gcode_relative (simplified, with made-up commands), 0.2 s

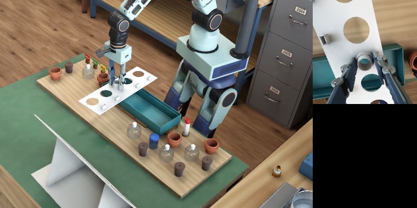R 507 52 142, 0 0 -100, 32 -95 0, 36. Base. Camera 1220 1326 1230, -46 -63 -63, -84 53 9

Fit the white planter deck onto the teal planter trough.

G91 G1 X-9.3 Y9.1 Z-0.4 A-0.2 B0.1 C14.0 S20.6
